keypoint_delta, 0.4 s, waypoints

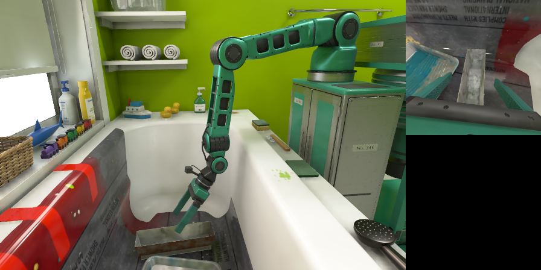R -109 617 771, -58 78 -25, -18 18 97, 128. Camera 753, 0 32 95, 100 2 0

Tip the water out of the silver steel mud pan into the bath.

R478563486497502513502497487
